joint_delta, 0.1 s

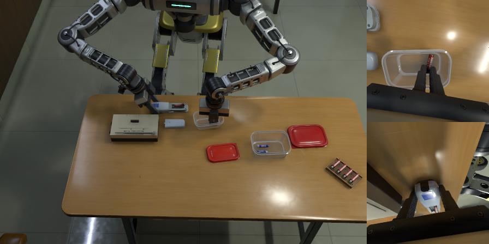R joints 60 46 -82 113 82 -62 -37, 360 -68 537, -7 47 -88, -99 -15 0, 48. L joints 67 43 -81 104 75 -89 63, 409 172 540, -7 0 -100, -6 100 0, 9. Torso joints 104. Base. Camera 1411 231 1755, -63 -11 -77, -16 99 -1

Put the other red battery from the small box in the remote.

R500500499500498501501490 L512503509510513483504491 B500500500
